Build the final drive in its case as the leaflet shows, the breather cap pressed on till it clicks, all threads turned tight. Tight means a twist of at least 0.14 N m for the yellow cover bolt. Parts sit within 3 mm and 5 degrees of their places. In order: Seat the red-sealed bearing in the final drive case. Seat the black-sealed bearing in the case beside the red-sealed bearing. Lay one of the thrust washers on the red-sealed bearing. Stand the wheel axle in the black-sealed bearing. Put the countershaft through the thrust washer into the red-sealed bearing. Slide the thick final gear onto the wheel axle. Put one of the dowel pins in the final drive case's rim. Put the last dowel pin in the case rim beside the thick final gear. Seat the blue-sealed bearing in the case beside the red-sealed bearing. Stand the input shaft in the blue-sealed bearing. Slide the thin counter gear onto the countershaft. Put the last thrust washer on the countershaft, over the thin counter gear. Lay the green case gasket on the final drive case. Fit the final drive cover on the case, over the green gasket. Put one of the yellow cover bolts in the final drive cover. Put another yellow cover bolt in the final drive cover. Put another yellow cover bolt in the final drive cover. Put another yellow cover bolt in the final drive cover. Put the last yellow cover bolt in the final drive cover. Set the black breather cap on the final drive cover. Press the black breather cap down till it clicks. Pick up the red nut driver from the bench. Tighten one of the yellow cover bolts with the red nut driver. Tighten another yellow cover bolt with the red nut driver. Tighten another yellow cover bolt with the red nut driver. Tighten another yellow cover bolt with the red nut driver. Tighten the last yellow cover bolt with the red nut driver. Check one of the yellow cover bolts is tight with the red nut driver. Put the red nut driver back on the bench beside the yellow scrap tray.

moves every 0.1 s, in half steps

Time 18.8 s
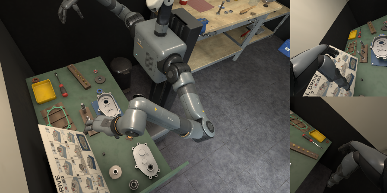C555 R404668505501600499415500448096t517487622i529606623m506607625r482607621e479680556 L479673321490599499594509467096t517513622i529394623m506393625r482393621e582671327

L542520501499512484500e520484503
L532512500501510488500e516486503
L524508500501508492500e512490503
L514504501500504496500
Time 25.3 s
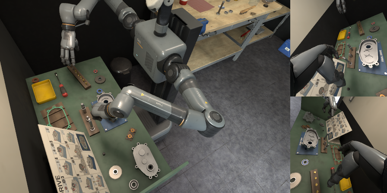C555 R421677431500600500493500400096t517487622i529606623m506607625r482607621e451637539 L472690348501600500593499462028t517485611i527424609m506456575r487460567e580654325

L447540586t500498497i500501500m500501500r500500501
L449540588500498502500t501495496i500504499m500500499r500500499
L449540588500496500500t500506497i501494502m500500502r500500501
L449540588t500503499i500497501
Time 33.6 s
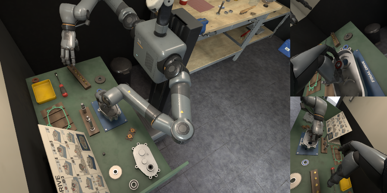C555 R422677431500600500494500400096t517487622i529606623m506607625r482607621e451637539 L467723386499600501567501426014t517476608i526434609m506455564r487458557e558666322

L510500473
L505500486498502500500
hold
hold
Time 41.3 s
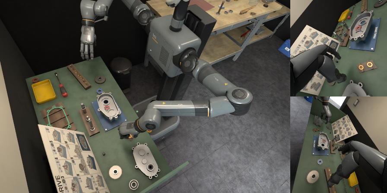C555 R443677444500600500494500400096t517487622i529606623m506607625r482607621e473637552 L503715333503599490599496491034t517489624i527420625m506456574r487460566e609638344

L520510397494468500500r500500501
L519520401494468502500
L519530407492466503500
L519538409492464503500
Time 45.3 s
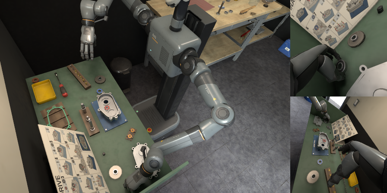C555 R443677444500600500494500400096t517487622i529606623m506607625r482607621e473637552 L513745282509598481584503554026t516484623i526427625m506456572r487460564e603660339

L500486500m500500497
L500474500m500500497r500500497
L500466500
L500462500m500500497r500500497
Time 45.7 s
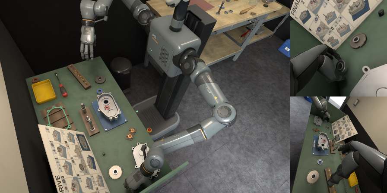C555 R443677444500600500494500400096t517487622i529606623m506607625r482607621e473637552 L513741282509598481584503554026t516484623i526427625m506456568r487460561e604657339

L498464502
L500478502i499513497m500500497r500499498
L500492500
hold
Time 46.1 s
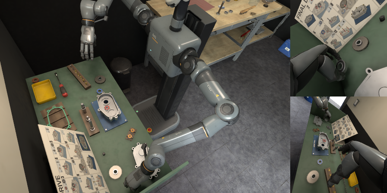C555 R443677444500600500494500400096t517487622i529606623m506607625r482607621e473637552 L513735282509598481584503554026t516484623i526427625m506456565r487459558e605654339

Lm500499499r500499499
L500498502500502500500
L495492510500504500500
L490486521500504500500
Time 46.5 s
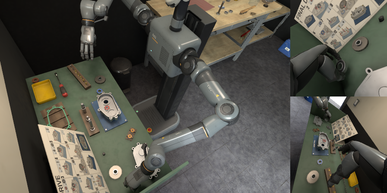C555 R443677444500600500494500400096t517487622i529606623m506607625r482607621e473637552 L513735283509598481585503553026t516484623i526427625m506455564r487458557e605653339

L485478535500506502500
L482472547500510502500
L477464560502514502500
L473458570502516504500
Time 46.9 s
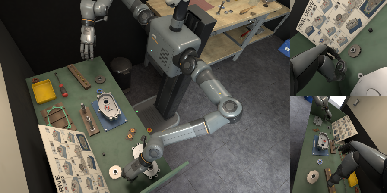C555 R443677444500600500494500400096t517487622i529606623m506607625r482607621e473637552 L509729292506598481589504546026t516484623i526427625m506455564r487458557e607649340

L468454578502518506500
L468454582502518504500
L468454584502518504500
L465456586502520504500
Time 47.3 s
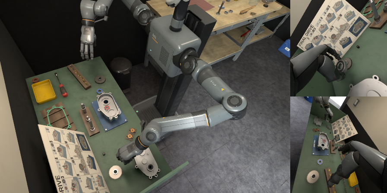C555 R443677444500600500494500400096t517487622i529606623m506607625r482607621e473637552 L501719310500598481594507534026t516484623i526427625m506455564r487458557e608644342

L465462586502520504500
L463470589502518504500
L463482591500518504500
L463492593500518506500t504486498r500499499
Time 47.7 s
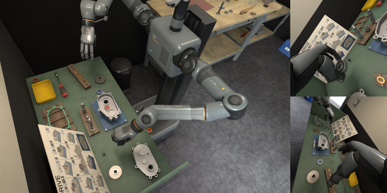C555 R443677444500600500494500400096t517487622i529606623m506607625r482607621e473637552 L493713329494598481597510520026t516484623i526427625m506455564r487458557e607644341

L463498593500518506500
L463500593500520504500e473534484
L463502593500518504500
L461504593500518504500
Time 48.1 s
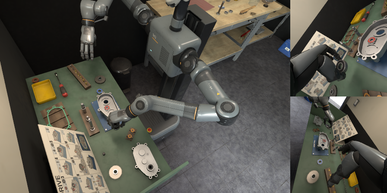C555 R443677444500600500494500400096t517487622i529606623m506607625r482607621e473636552 L484712350488598482599514507026t518484623i526427625m506455564r486457556e601653338

L463508593498518506500
L463510593498520506500
L463512593498520506500
L463512591498518506500t501486498
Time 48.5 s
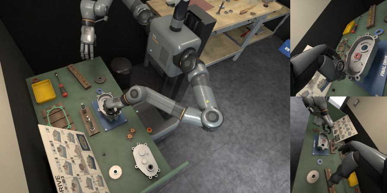C555 R443677444500600500494500400096t517487622i529606623m506607625r482607621e473636552 L476715370481597482598517492026t518484623i526427625m506455564r486457556e589667336

L465514590498518506500e437554505
L468512582498516506500e437544509
L473510570498514504500
L478508556498512504500
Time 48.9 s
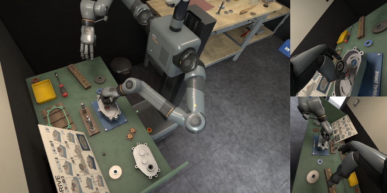C555 R443677444500600500494500400096t517487622i529606623m506607625r482607621e473637552 L468717388476596483596520480026t517484623i526427625m506455564r486457556e576677338

L485506541500508502500
L490504527500506502500
L495502514
hold
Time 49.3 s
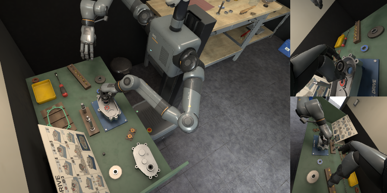C555 R443677444500600500494500400096t517487622i529606623m506607625r482607621e473637552 L465718394474595483594522475026t517484623i526427625m506455564r486457556e571681339

hold
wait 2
L500508500500500498500
L500518500498500496500
L498526502498500496500
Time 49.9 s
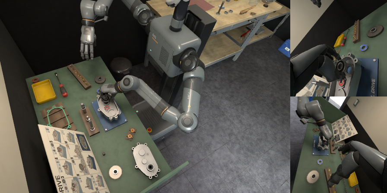C555 R443677444500600500494500400096t517487622i529606623m506607625r482607621e473637552 L465720394475595483595520475026t517484623i526427625m506455564r486457556e571682339

L498526502500500496500
L498522500
L500514500500500498500
L500510500
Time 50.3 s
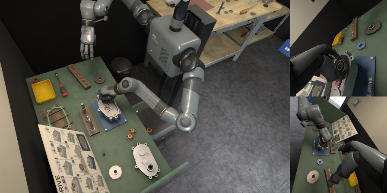C555 R443677444500600500494500400096t517487622i529606623m506607625r482607621e473637552 L465725394477596483595518475026t517484623i526427625m506455564r486457556e570684340

L500508500
L502504500
L504504498t502490499i499510498
Lt501497500i500503500
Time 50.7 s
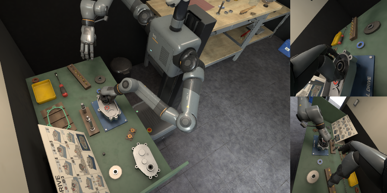C555 R443677444500600500494500400096t517487622i529606623m506607625r482607621e473637552 L466726394478596483595518475026t516484623i526427625m506455564r486457556e571684340

Lt500501500i500499500
Lt500501500i500499500
Lt500502500i500499500
L500500500t500503500i500498500
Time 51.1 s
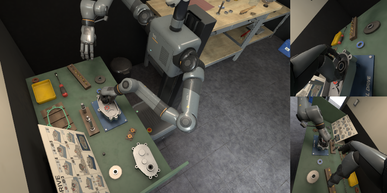C555 R443677444500600500494500400096t517487622i529606623m506607625r482607621e473637552 L466727394478596483595518475029t516485623i526425625m506455564r486457556e571684340

Lt501506500i501493500m500500502r500501502
Lt501507500m500501505r500501505
Lt501507500m500500506r500501505
Lt501507500m500500506r500501505
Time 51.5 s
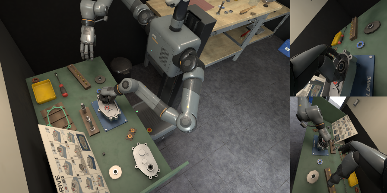C555 R443677444500600500494500400096t517487622i529606623m506607625r482607621e473637552 L465726394478596483595518475032t516487623i526421625m506456567r487458559e571684340

Lt502507500i501496500m500500506r500501505
Lt502508500i500495500r500501505
Lm500500503
Lt503508500i501494500
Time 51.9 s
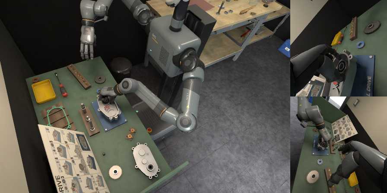C555 R443677444500600500494500400096t517487622i529606623m506607625r482607621e473637552 L465726394478596483595518475034t516489624i526421625m506456574r487460566e571684340

Lt503508500i501493500m500500501r500500501
Lt503509500
Lt503509499i501492499
hold
L502500502t503509499i501492499
L502494502t503511499i501491500
L504488502i501490500
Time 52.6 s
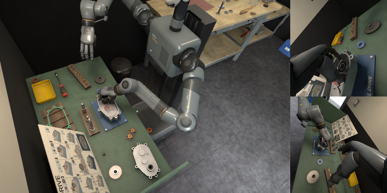C555 R443677444500600500494500400096t517487622i529606623m506607625r482607621e473637552 L465725394478596483595518475037t517491623i527419624m506456575r487460567e571684340

L504482504t502510499
L502478504t501504500i500495500
L500470504t500497501i500500501
L500464500t499494501i500504501
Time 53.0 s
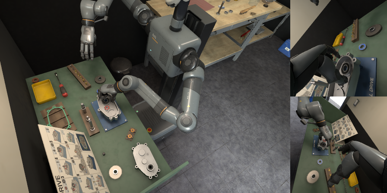C555 R443677444500600500494500400096t517487622i529606623m506607625r482607621e473637552 L466720394478596483595518475043t518495624i527414625m506456575r487460567e570682340

L500462498e495474492
L500466500t499497500
L500480500
L500492500t500501500i500502500
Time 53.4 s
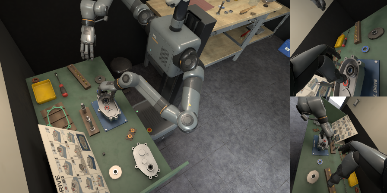C555 R443677444500600500494500400096t517487622i529606623m506607625r482607621e473637552 L466714394478596483595518475037t517491624i527417625m506456575r487460567e569678338

Lt500496500i499508499m500500498r500500499
Lt500499500i500500499m500500501r500501500
Lt500500499i500500499m500500501r500501500
Lt500504500i501494501m500500501r500500501
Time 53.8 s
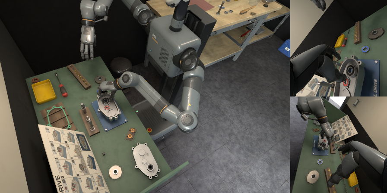C555 R443677444500600500494500400096t517487622i529606623m506607625r482607621e473637552 L466714394477596483595518475035t517490624i527420624m506456575r487460566e569678338

Lt500510501i501488502
Lt500516500i502484501
Lt500518498i502480498
Lt500514498
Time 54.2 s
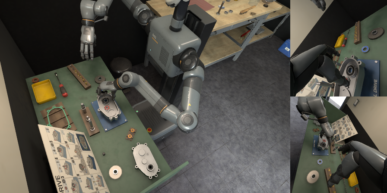C555 R443677444500600500494500400096t517487622i529606623m506607625r482607621e473637552 L466714394477596483595518475063t517507623i528400625m506456575r487460567e569678338

hold
hold
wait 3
L500500498t500496501i500501500
L505496488t500488502i499510501
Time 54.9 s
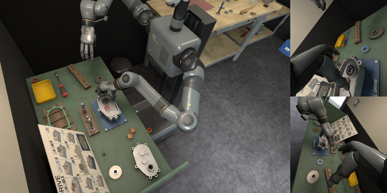C555 R443677444500600500494500400096t517487622i529606623m506607625r482607621e473637552 L466714394478596483595518475068t517511622i529396624m506456575r487460567e569678338

L510492475502498498500t500484500i498515500
L515488459504498496500t500485496i499514497
L520484443504498494500t500488491i499512491
L524480426507498492500t500488485i499513485
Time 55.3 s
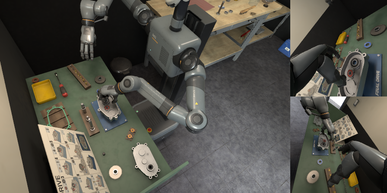C555 R443677444500600500494500400096t517487622i529606623m506607625r482607621e473637552 L469711384481597485596515477039t517492618i527416619m506456575r487460567e576672336

L529478414507498490500t500489488i499511488
L535482406507496490500t500490493i499510493
L543490407507496492500t500490497i499510498
L562504426507498492500t500494499i499505499
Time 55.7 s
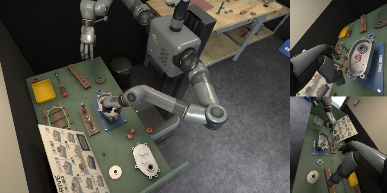C555 R443677444500600500494500400096t517487622i529606623m506607625r482607621e473637552 L478709364487599490597511480019t517479608i526430609m506456575r487460567e591657336

L580522450507498492500i499505500
L581546468507496490500
L574566475507496488500
L566574479509496489500t500498500
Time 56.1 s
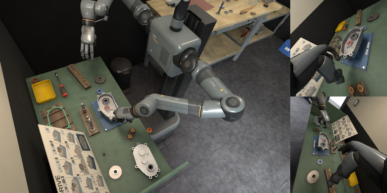C555 R443677444500600500494500400096t517487622i529606623m506607625r482607621e473637552 L496720358494600495598505483016t517477607i526433609m506456575r487460567e605646340

L558574480507496490500
L549564484505496492500t500502500i500501499
L543550487505498492500t500499499i500503498m500500499r500500499
L531536492t500499500i500500499m500501500
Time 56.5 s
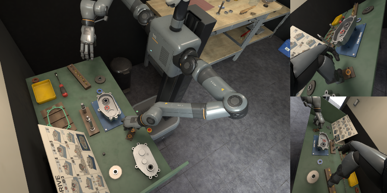C555 R443677444500600500494500400096t517487622i529606623m506607625r482607621e473637552 L506732355500600500599500485014t517476607i526434608m506456575r487460567e609644342

L520526496502500496500i500499500m500501500
L510514497i500498501m500500501
Lr500500501
Lm500499500
hold
L500502500
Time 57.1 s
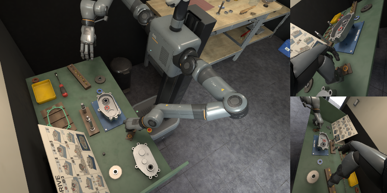C555 R443677444500600500494500400096t517487622i529606623m506607625r482607621e473637552 L508735354501600500599499485013t517474607i526433609m506456575r487460567e610644343

L500512500
L500524500
L500530502
L500532502500498502500
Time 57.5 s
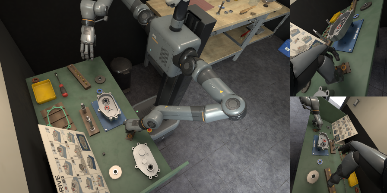C555 R443677444500600500494500400096t517487622i529606623m506607625r482607621e473637552 L508739354501600500599499485014t517474607i526433609m506456575r487460567e609648342

L500528500
L500522500500500500500
L500518500e494506496
L500516500e492508497
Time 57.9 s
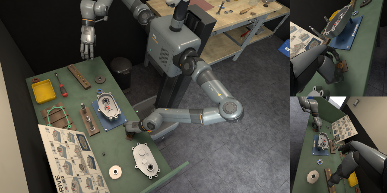C555 R443677444500600500494500400096t517487622i529606623m506607625r482607621e473637552 L508745354501600500599499485014t517474607i526433609m506456575r487460567e608652341

hold
hold
hold
Lt500495500i500504500
